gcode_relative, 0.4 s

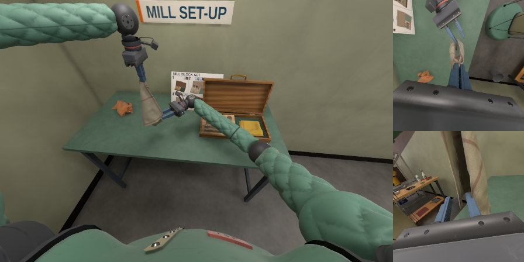R 724 240 1074, -61 79 -8, 79 61 -6, 34. L 719 287 1300, 0 0 -100, -100 10 0, 2. Base. Head 3 47. Camera 145 9 1585, 67 3 -74, 5 -100 0

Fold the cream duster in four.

T1 G91 G1 X0.3 Y0.1 Z0.2 A0.2 B0.0 C0.0 S21.7
T2 G91 G1 X0.0 Y0.0 Z0.0 A0.0 B0.0 C0.0 S0.0
